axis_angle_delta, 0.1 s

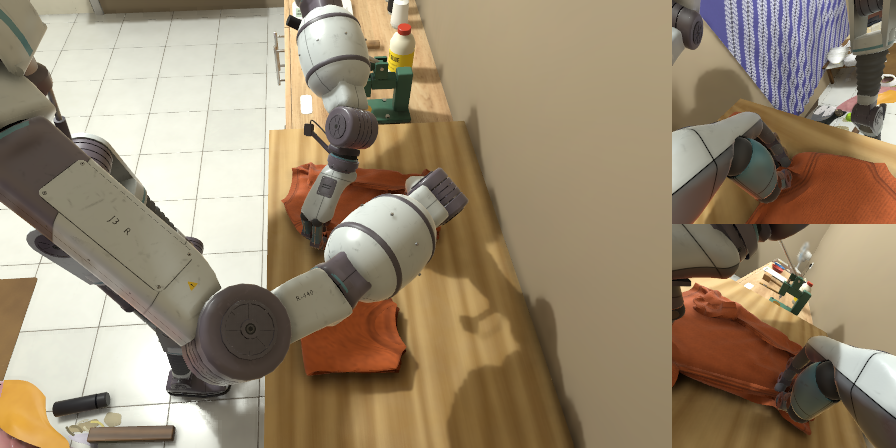R 658 -57 24, -1 0 -100, 20 98 -1, 0, tips 23 51 151, 32 68 154, 6 66 153. L 448 -67 18, 0 0 -100, 47 88 0, 1, tips 22 -51 150, 30 -71 153, 6 -74 152. Base. Camera 438 -731 922, 4 60 -80, 100 -7 0

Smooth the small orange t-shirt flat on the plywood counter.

right position: 0.1 0.0 0.0; thumb: 0.2 2.4 -1.0; index: -0.3 -1.8 -0.8; middle: 0.0 -0.7 -0.3
left position: 0.2 0.4 -0.3; rotation: 0.97 -0.12 0.20 0.3; gripper: 0.0; thumb: 0.1 -0.8 -0.2; index: 0.0 0.8 -0.2; middle: 0.0 0.3 0.0
base: 0.0 0.0 0.0
